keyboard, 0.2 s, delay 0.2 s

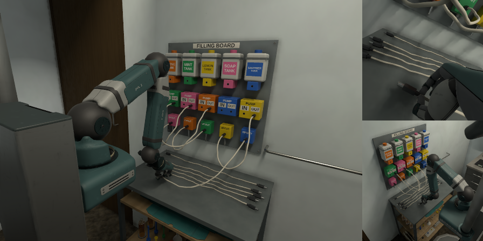R -75 562 874, -18 96 22, 78 0 63, 0, tips 18 35 106, 19 51 108, 7 44 67. Base. Camera 591, 1 28 96, 100 -3 0

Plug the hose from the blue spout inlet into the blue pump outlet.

> r1 middle 0 1 -1
